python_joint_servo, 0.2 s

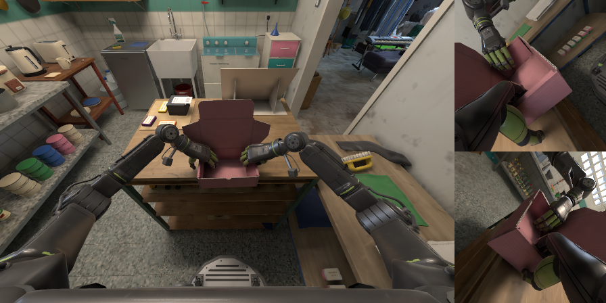R joints 41 36 -44 94 78 -64 -64, 501 -107 33, 31 10 -94, -5 100 8, 24, tips 15 31 123, 21 69 125, 4 70 125, -12 69 121, -27 69 109. L joints 48 31 -49 84 81 -75 -57, 495 107 18, 7 0 -100, 2 100 0, 68, tips 15 -6 124, 21 -89 126, 4 -88 125, -13 -89 121, -27 -91 109. Torso joints 447. Base. Head 0 48. Camera 97 2 564, 67 0 -74, 0 -100 0
right.servo_j([0.710, 0.632, -0.765, 1.645, 1.370, -1.124, -1.114])
right.gripper.move(0.024)
right.move_thumb(0.015, 0.031, 0.123)
right.move_index(0.021, 0.069, 0.125)
right.move_middle(0.004, 0.070, 0.125)
right.move_ring(-0.012, 0.069, 0.121)
right.move_little(-0.027, 0.069, 0.109)
left.servo_j([0.839, 0.544, -0.859, 1.465, 1.416, -1.309, -0.996])
left.gripper.move(0.068)
left.move_thumb(0.015, -0.006, 0.124)
left.move_index(0.021, -0.089, 0.126)
left.move_middle(0.004, -0.088, 0.125)
left.move_ring(-0.013, -0.089, 0.121)
left.move_little(-0.027, -0.091, 0.109)
torso.move(0.447)
base.move(0.000, 0.000, 0.000)
head.move(0.000, 0.838)

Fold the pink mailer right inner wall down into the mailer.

right.servo_j([0.708, 0.629, -0.769, 1.633, 1.365, -1.122, -1.121])
right.gripper.move(0.023)
right.move_thumb(0.015, 0.032, 0.123)
right.move_index(0.020, 0.063, 0.124)
right.move_middle(0.004, 0.071, 0.125)
right.move_ring(-0.012, 0.070, 0.122)
right.move_little(-0.027, 0.068, 0.109)
left.servo_j([0.836, 0.534, -0.883, 1.456, 1.381, -1.303, -0.986])
left.gripper.move(0.071)
left.move_index(0.022, -0.096, 0.125)
base.move(0.000, 0.000, -0.001)
